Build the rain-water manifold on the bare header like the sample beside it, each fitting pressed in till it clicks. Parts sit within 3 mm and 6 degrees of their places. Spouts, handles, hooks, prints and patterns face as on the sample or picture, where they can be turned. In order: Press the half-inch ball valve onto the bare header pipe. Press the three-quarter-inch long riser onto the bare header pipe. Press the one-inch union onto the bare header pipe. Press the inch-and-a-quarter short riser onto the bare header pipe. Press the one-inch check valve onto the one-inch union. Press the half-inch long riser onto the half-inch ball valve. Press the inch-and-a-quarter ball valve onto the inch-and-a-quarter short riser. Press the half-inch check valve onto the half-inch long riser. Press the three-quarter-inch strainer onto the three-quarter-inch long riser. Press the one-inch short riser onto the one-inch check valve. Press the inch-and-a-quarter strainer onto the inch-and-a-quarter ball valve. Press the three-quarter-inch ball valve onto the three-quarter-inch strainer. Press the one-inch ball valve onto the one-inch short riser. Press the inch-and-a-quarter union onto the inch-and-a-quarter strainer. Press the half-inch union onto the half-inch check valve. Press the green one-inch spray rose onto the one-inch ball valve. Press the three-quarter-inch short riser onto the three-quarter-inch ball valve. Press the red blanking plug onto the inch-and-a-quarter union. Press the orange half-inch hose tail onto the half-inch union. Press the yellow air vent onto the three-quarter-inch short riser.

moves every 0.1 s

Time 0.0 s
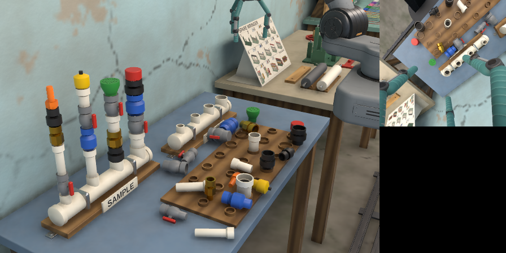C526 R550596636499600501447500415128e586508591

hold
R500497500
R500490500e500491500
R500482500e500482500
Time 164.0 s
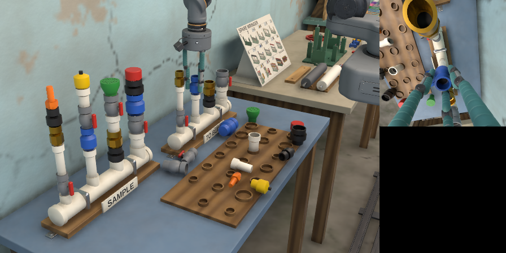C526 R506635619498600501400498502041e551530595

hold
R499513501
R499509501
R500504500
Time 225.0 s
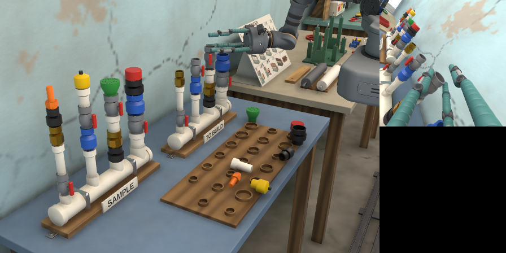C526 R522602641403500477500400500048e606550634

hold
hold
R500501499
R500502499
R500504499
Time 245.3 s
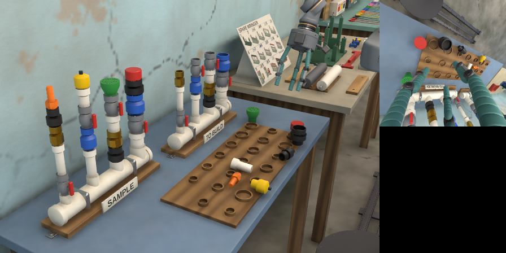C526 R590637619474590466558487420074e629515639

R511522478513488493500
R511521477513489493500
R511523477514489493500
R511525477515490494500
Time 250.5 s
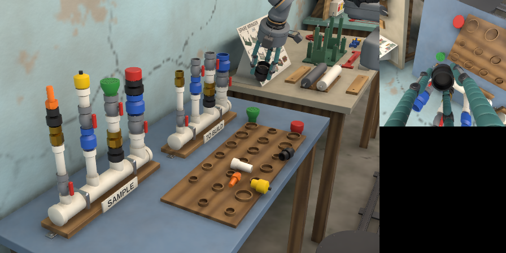C526 R565624632492593535554534423056e596502611

R467476529499518502500
R468477529497518502500
R469479528496517501500
R470481526494515501500
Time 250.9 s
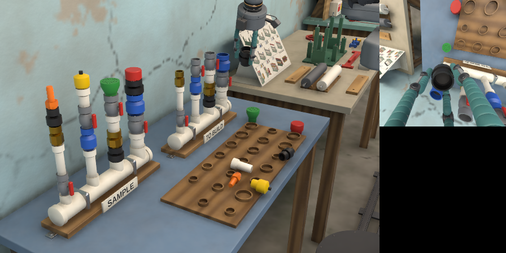C526 R552614646500595532530531410056e592501619

R471483525492515502500
R472484524490514503500
R474486522489513503500
R475487520488511503500
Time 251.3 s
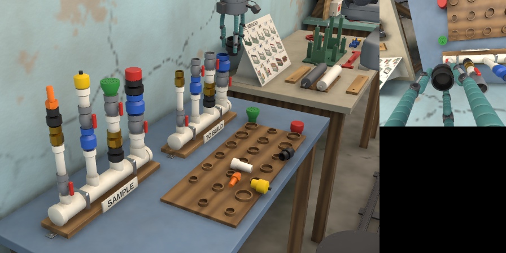C526 R540607657503598517509517402056e588507630

R478491517487509503500
R483498513490507503500
R489505509493504503500
R494508504497502502500
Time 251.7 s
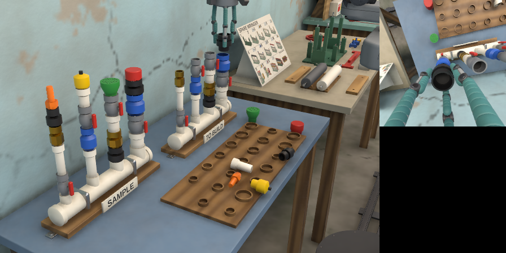C526 R533606663500600501498501400056e585515639

R498507501499501501500
R500504499
R500501500
hold
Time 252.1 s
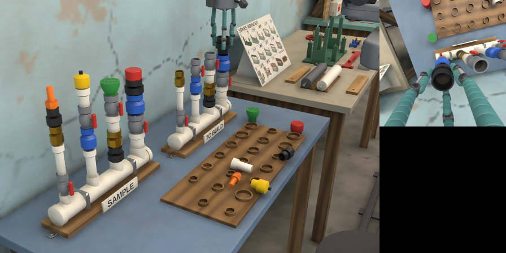C526 R533608663499600501497501400056e584516640

hold
R501501500
R501503500
R501506500
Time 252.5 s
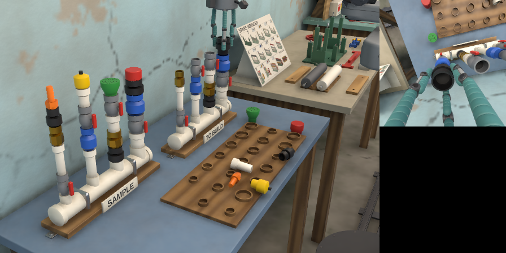C526 R533609663499600501497501400056e584516640

R501508500
R500510500500500501500
R500512499
R500514500
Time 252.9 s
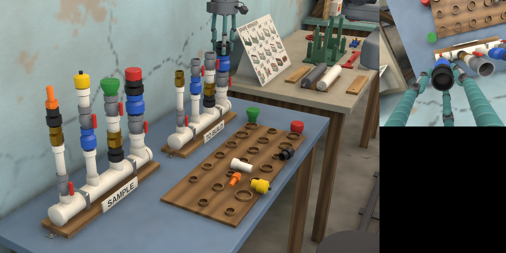C526 R533614663499600501497501400056e584517641

R500514501
R500515501
R499516501
R499513501
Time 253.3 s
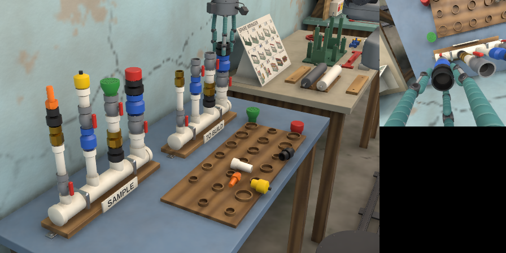C526 R533614663498600501497501400056e583518641

R497502501500500500500
hold
hold
hold
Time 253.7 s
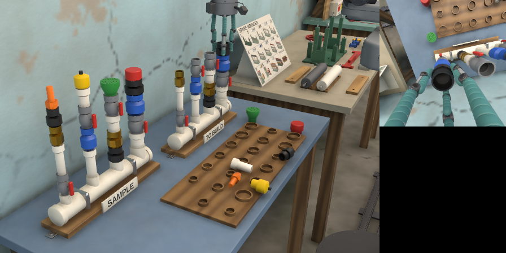C526 R533614663499600500497500400056e583518641

hold
hold
R499501501
hold
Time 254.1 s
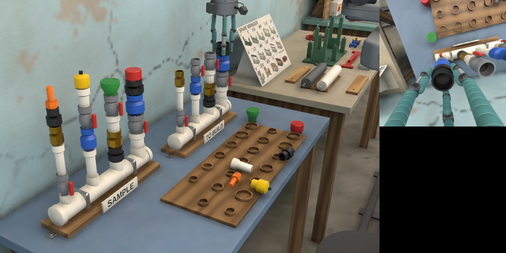C526 R533614663499600500497500400056e583518641

R499500500501500501500
hold
hold
R498501501500500501514
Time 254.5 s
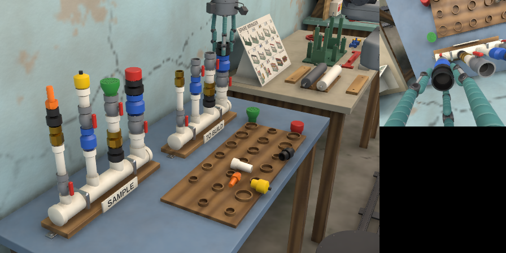C526 R533614663499600501497501400056e583517641

hold
hold
R500500500
hold
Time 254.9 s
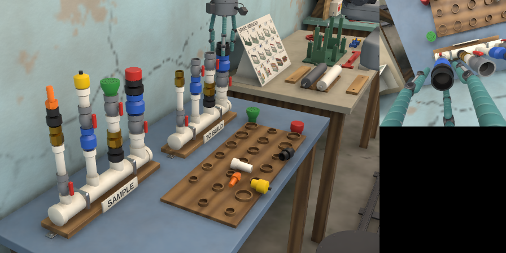C526 R532614663498600501497501400071e583517641

hold
R500499500
R500495500
R500489500
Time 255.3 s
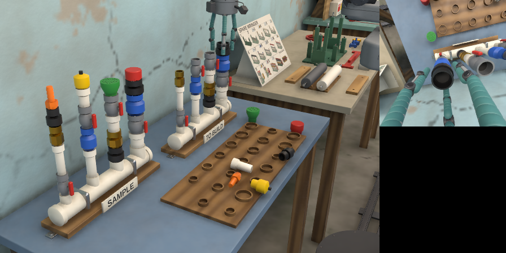C526 R533613663498600501497501400071e584517641

R501479498500501500500
R503472494501503500500
R509475485501508501500
R515485474500512501491
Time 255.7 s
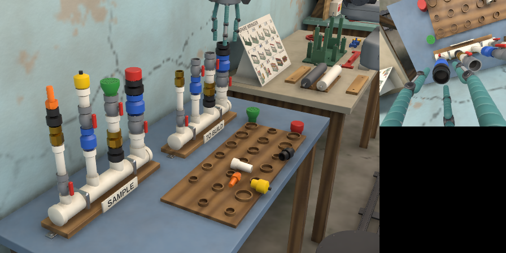C526 R535603659497600502489501401071e588510637

R520496465500514500500
R523505459500515499500
R525512455500514498500
R526517455499512498500
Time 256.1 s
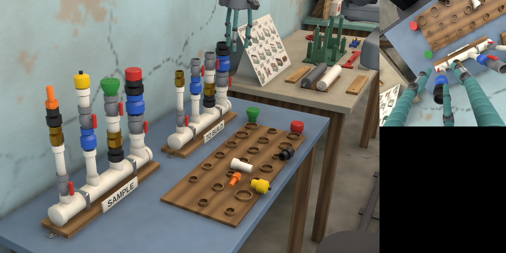C526 R544605640498600502468501405062e594500627

R526521456499510497500
R525522457500508497500
R525525457500507497500
R524526458500506497500
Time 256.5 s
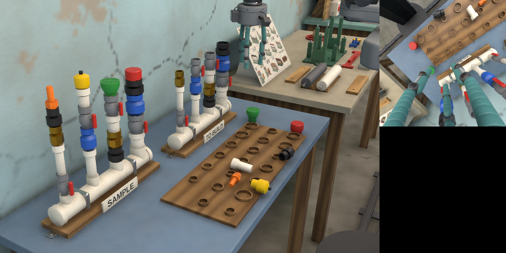C526 R554616621501600502457502410062e593498617

R524527459501505497500
R523528461501505497500
R522530461501505498500
R522532462501505499500
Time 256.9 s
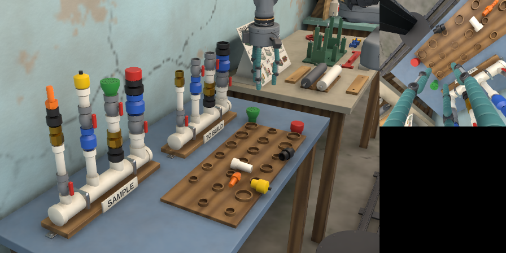C526 R563629603505600504451506413062e587501605

R522532463501505500500
R521533464500505500500
R520535465500506501500
R519536466500507502500
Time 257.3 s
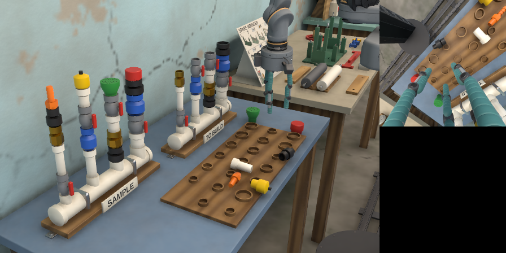C526 R572644587505600504444506418062e580511589

R517536469499508503500
R516535472498510503500
R516535476498510503500
R513536478497510504500
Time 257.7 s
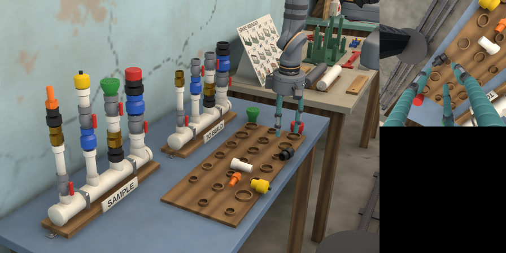C526 R578660574501600503433503426062e585526578

R509529484497508503500
R505519492498505501500
R500510497
hold
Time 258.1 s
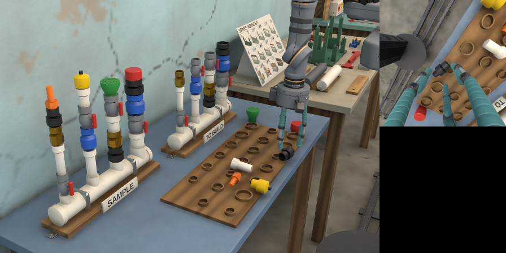C526 R580667571500600501429500430062e589535576

hold
hold
hold
R500500500
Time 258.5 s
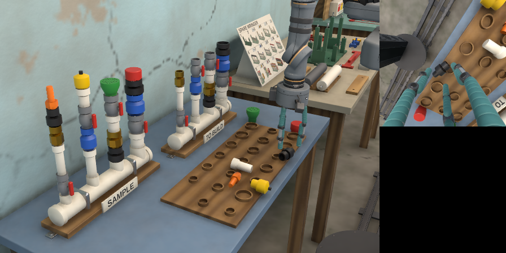C526 R580667571499600501429500430062e589535576

R500502500
R500506500
R501511500499501501500
R501519500
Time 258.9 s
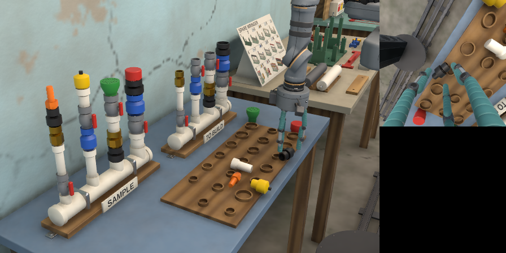C526 R580671571499600500428499431062e590538577

R501523501499501500500
R500523500
R499518499
R500510500
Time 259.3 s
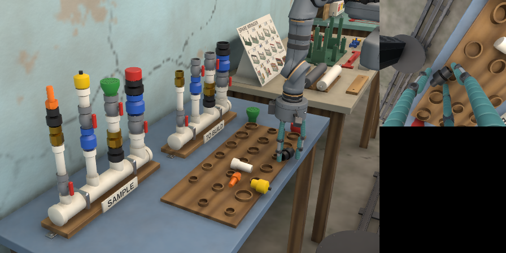C526 R580680571499600500427499431062e589547577

R500504500500499500460
R500502500500500500460
R499502500500500500460
R500501500500500500460
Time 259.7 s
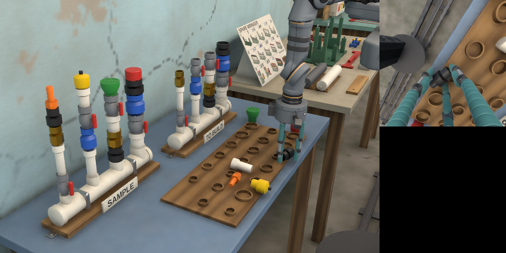C526 R580681571499600500428499431046e588548577

R500500500500500500460
R500500500500500500490
R500500500500500500490
R500500500500500500490
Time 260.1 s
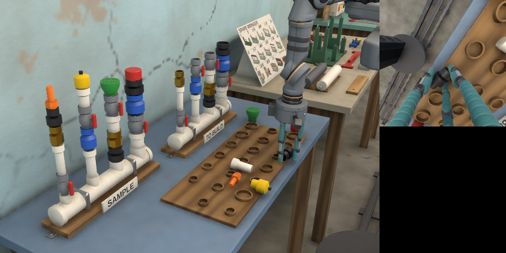C526 R580681571499600500428499431044e588548576

R500499500
R500495500
R500488500
R500478500
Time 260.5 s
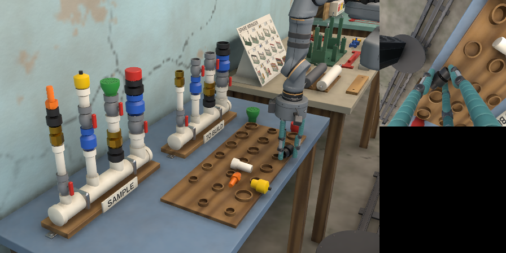C526 R580677571499600500428499431043e589546577

R500472500500500500500
R501474500
R501481500
R500491501
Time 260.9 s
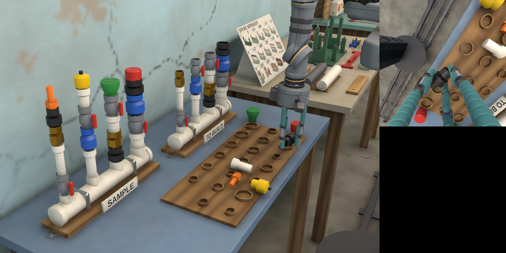C526 R580667571499600499428499431043e589535577

hold
R500500500
hold
R499499500499500501500
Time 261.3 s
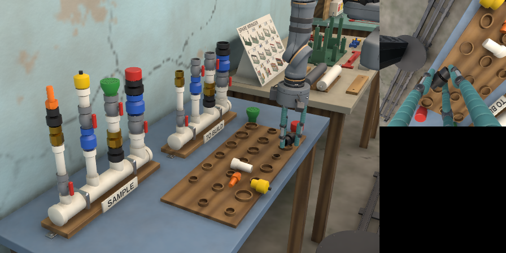C526 R580667571499600499428499431043e589535577

R495496501498502502500
R490491502496505503500
R484485503494509505500
R478480504492512507500
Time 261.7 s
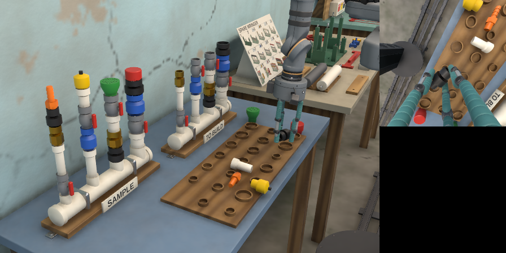C526 R575662572492599493422489439043e590531582

R473476505491512509500
R470475507491512510500
R468473507491512511500
R465472507492512513500
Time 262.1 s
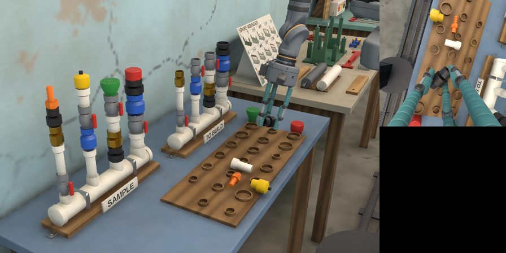C526 R561650576474595483415469457043e594524594

R464472507493511513500
R463471508493510514500
R461470508493510515500
R461470508493509516500e516497516
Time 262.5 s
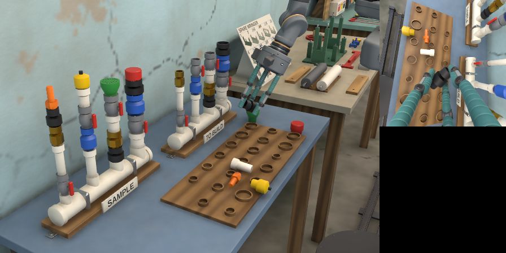C526 R545637580451585480419448474043e599519602

R460470509494509516500
R461469510494508516500
R460470509495508517500
R459471509496508517500
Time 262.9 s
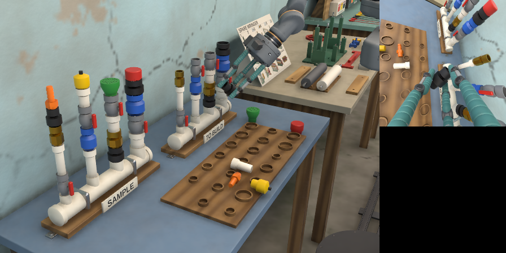C526 R528624585430569482432428488043e603519607

R461472509496508517500
R462472510496507518500
R463473509497507518500
R464474509498507518500
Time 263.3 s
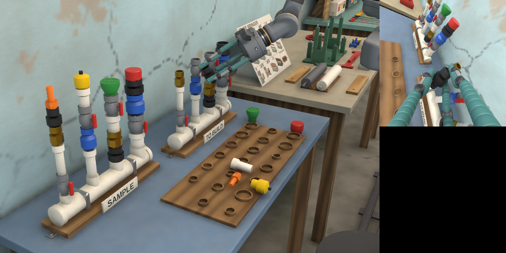C526 R512612590413548488452412497043e603523608

R466476507498507518500
R468478507498506519500
R471480507498506519500
R474483507498506518500
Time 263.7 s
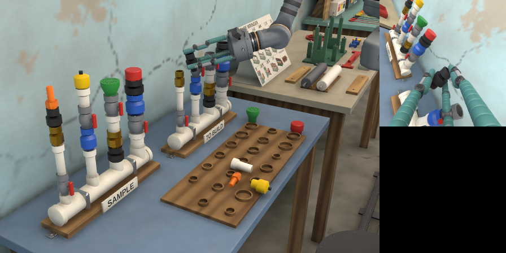C526 R499602594403522496478403502043e600533607

R477486505498506518500
R481490504498505516500
R486498503498504513500
R492505502498503509500
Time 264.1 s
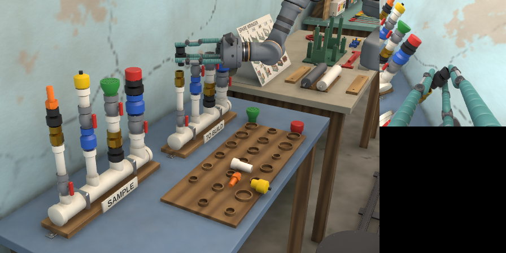C526 R491599596400501503499400505043e596547605

R497509500
R499509500500500501500
hold
hold
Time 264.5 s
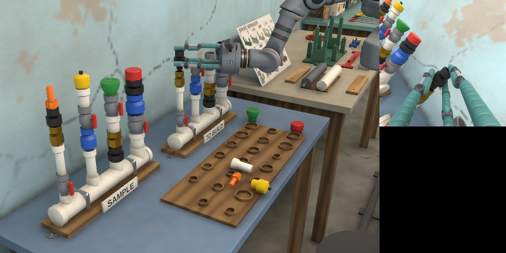C526 R491602597400498504502400505043e595554604

R500502499
R500504499
R499506500
R499509501
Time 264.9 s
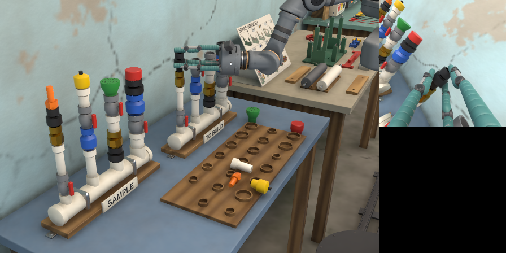C526 R490604597400498504502400505043e594555604

R500511500
R501513499
R501514500
R501514500
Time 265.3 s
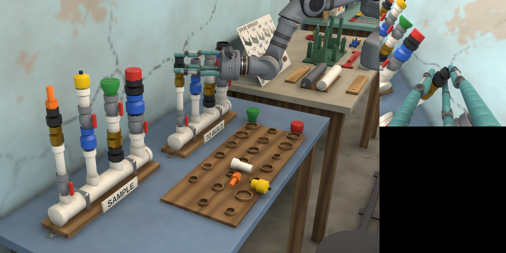C526 R491607596400497504503400505043e594559604

R501516501
R500517501
R500514501
R500510502
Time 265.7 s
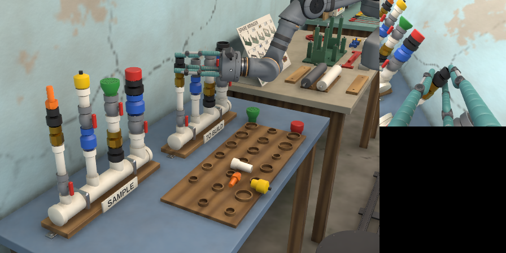C526 R491607596400496504504400505043e594561604

R500505502
R500501501
R500500501
hold
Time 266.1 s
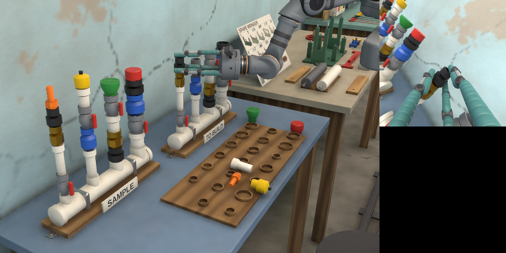C526 R491607596400498504502400505043e594558604

hold
hold
R500495500
R500490500
R500487500
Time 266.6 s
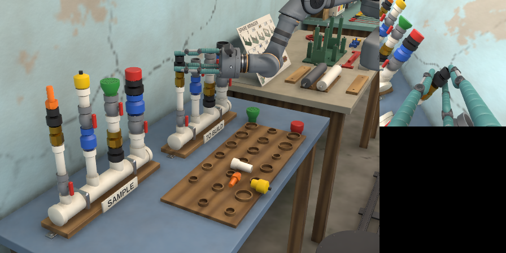C526 R491605596400499504502400505043e594556604

R500488500
R500492500
hold
hold
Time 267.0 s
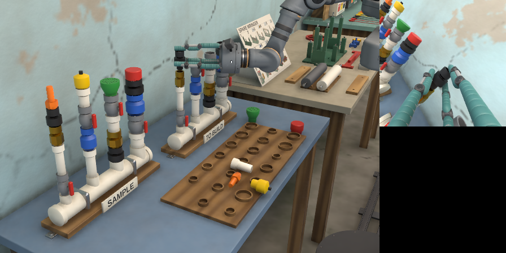C526 R491602596400499504502400505043e595553604

R500502500501500501500
R500504500
R500506500
R499507500
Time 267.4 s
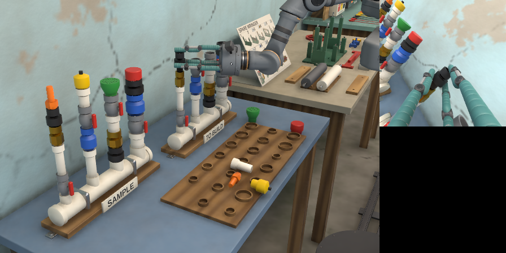C526 R491603596400498504502400504043e595555604

R500510500
R500513500
R500514500
R500513500
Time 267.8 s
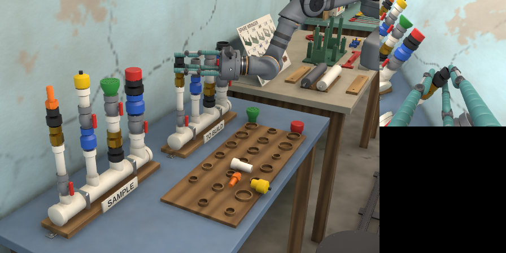C526 R491607596400497504503400504043e594560604

R501518501
R500522502
R500523502
R500524502
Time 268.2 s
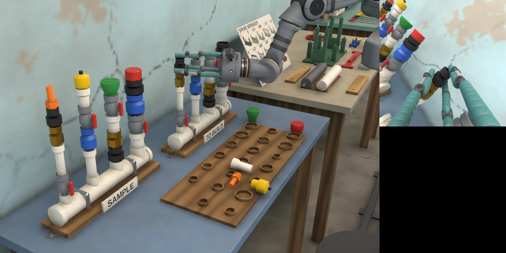C526 R491607596400494504506400504043e594562604

hold
hold
R496503500500500499500
hold
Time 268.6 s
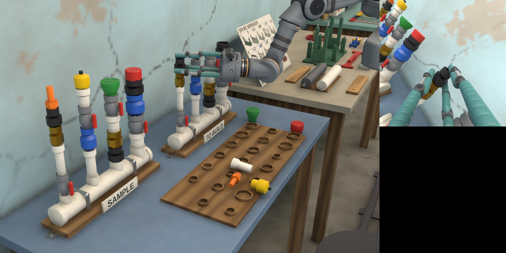C526 R491607596400495504505400504043e594562604

hold
R499504501500500501500
hold
R499503501
